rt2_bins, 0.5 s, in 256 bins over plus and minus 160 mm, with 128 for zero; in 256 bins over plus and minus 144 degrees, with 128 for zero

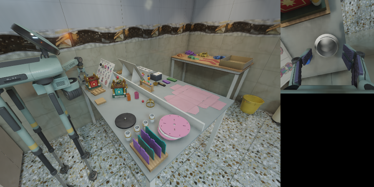R 433 565 78, 0 0 -100, -97 25 0, 86. Base. Camera 179 -1041 663, 50 70 -51, 80 -60 -4

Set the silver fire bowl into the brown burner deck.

0 128 128 110 128 128 128 73 128 128 128
